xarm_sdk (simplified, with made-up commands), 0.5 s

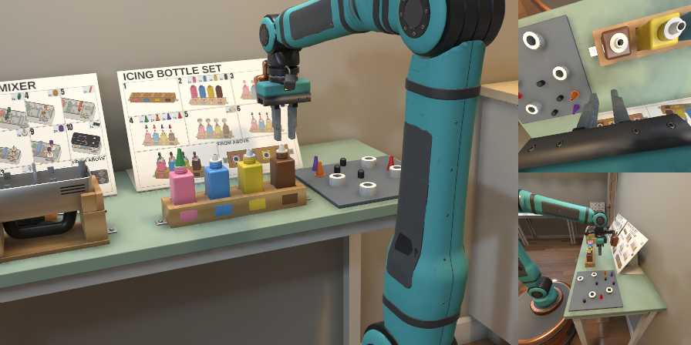R 518 -162 132, 0 1 -100, 39 92 1, 23. Camera -494 848 506, 70 -64 -31, -68 -73 -4
arm.set_servo_cartesian([517.5, -162.0, 132.0, 179.4, -0.5, 157.2])
arm.set_gripper_position(179)

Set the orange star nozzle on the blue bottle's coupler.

arm.set_servo_cartesian([506.6, -265.9, 80.6, 180.0, -0.2, 157.3])
